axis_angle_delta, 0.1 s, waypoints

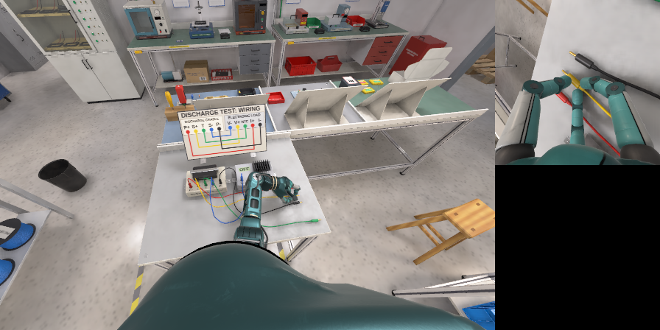R 443 -328 18, -8 -54 -84, 13 83 -55, 16, tips 0 -20 152, 12 7 151, -12 7 152. Base. Camera 101 -17 791, 59 -15 -79, -25 -97 0

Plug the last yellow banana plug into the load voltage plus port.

position: -0.1 0.0 -0.3; rotation: 0.49 0.05 0.87 0.6; gripper: 0.8; thumb: 0.0 0.0 0.0; index: -0.3 -0.3 -0.3; middle: 0.4 -0.3 -0.3
base: 0.0 0.0 0.0
